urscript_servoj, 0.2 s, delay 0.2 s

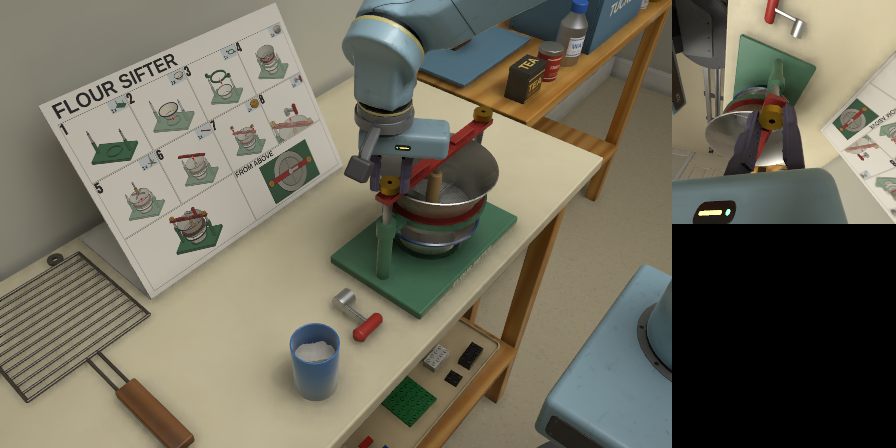R joints -22 19 6 106 -20 64 68, 465 207 1014, 0 0 -100, 83 56 0, 25. Torso joints 479. Camera 101 701 1509, 49 -55 -68, -75 -66 0
servoj([-0.3834, 0.3320, 0.1097, 1.8539, -0.3445, 1.1207, 1.1816])
rq_move(167)
set_torso([0.479])

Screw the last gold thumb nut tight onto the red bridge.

servoj([-0.4757, 0.3252, -0.0324, 1.8610, -0.2898, 1.1165, 2.0031])
rq_move(255)
